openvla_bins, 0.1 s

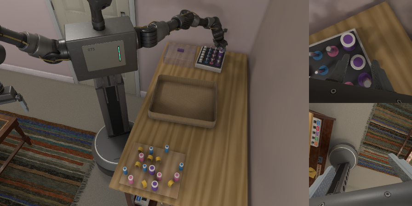R -593 39 922, -1 66 75, -96 21 -20, 110. L 547 -438 1808, 41 36 84, 56 63 -54, 45. Base. Camera 1194, 1 -66 -75

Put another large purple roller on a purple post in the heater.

128 128 128 128 128 128 255 124 139 117 128 133 134 105 128 128 128
